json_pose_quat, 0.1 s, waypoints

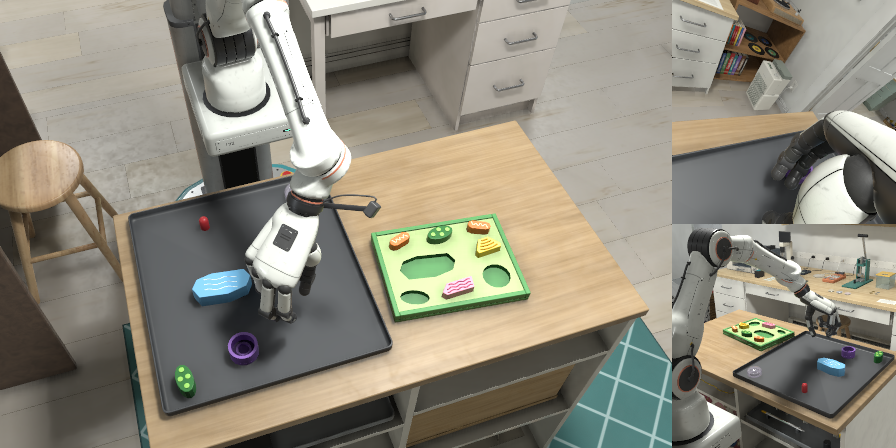R 712 -51 952, 0 2 -100, 62 -79 -1, 39, tips 21 36 177, 33 96 178, 9 96 178, -14 57 94, -30 55 85. Base. Camera 1370 -208 2040, -58 21 -79, 33 94 0
{"arm": {"position": [0.712, -0.051, 0.952], "rotation": [0.007, -0.945, -0.326, -0.004], "gripper": 0.039, "thumb": [0.021, 0.036, 0.177], "index": [0.033, 0.096, 0.178], "middle": [0.009, 0.096, 0.178], "ring": [-0.014, 0.057, 0.094], "little": [-0.030, 0.055, 0.085]}, "base": [0.000, 0.000, 0.000]}

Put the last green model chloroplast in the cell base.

{"arm": {"position": [0.736, -0.142, 0.951], "rotation": [0.000, -0.979, -0.205, -0.003], "little": [-0.030, 0.056, 0.084]}, "base": [0.000, 0.000, -0.001]}
